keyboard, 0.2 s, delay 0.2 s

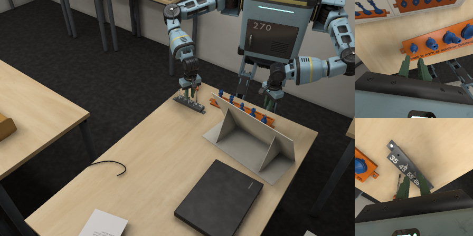R 72 1087 1322, 0 100 0, -90 0 -43, 24. L 464 1032 1179, 0 100 1, -39 -1 92, 21. Base. Camera 1898, 0 69 73, 100 0 0

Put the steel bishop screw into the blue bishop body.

R> x24
